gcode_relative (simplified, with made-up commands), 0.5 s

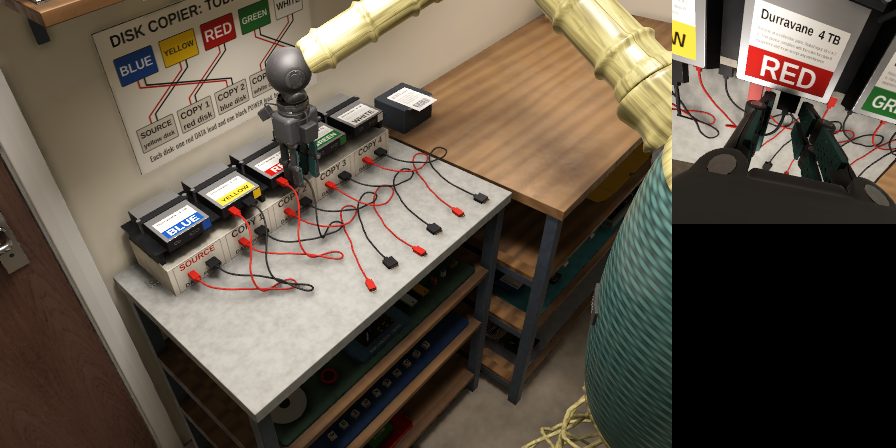R 783 -282 141, 1 0 -100, -42 -91 -1, 33. Camera 310 626 861, 31 -69 -65, -93 -35 -7

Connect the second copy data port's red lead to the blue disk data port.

G91 G1 X-30.4 Y17.7 Z31.6 A0.1 B-0.2 C4.0 S30.0
